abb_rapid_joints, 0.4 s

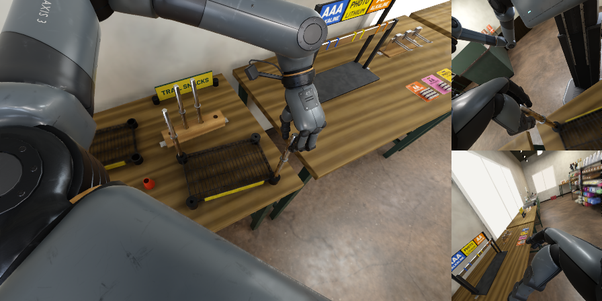R joints -9 41 47 131 -115 76 -114, 467 -344 411, 59 61 -53, 72 -69 0, 96, tips 17 -13 122, 29 106 123, 6 107 125, -18 107 121. L joints 94 61 -87 115 133 -59 -67, 435 27 236, 2 1 -100, 57 82 2, 19, tips 17 -29 124, 25 -64 124, 6 -64 125, -13 -40 67. Torso joints 754. Base. Camera 111 33 644, 47 25 -85, 47 -88 0
T_ROB_R: MoveAbsJ [-9.1,41.1,47.0,131.4,-114.7,75.6,-114.0], vmax, fine, tool0;
T_ROB_R: g_MoveTo 96.0;
T_ROB_R: Set_thumb [16.8,-12.7,121.9];
T_ROB_R: Set_index [29.1,106.0,123.5];
T_ROB_R: Set_middle [5.6,107.0,124.6];
T_ROB_R: Set_ring [-18.0,106.8,121.1];
T_ROB_L: MoveAbsJ [93.6,60.8,-87.3,114.6,133.4,-58.8,-67.0], vmax, fine, tool0;
T_ROB_L: g_MoveTo 18.9;
T_ROB_L: Set_thumb [16.6,-28.8,123.6];
T_ROB_L: Set_index [25.1,-64.0,124.4];
T_ROB_L: Set_middle [5.6,-64.4,124.7];
T_ROB_L: Set_ring [-13.1,-39.9,66.6];
Set_torso [753.5];
Set_base [0.0,0.0,0.0];

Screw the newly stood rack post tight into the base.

T_ROB_R: MoveAbsJ [-9.0,41.1,46.9,131.3,-114.8,75.7,-114.0], vmax, fine, tool0;
T_ROB_L: MoveAbsJ [107.8,70.5,-107.0,132.8,109.4,-27.9,-16.4], vmax, fine, tool0;
T_ROB_L: g_MoveTo 19.1;
T_ROB_L: Set_thumb [16.7,-28.3,123.6];
T_ROB_L: Set_index [25.4,-64.2,124.5];
T_ROB_L: Set_middle [5.6,-64.3,124.6];
T_ROB_L: Set_ring [-13.1,-39.9,66.7];
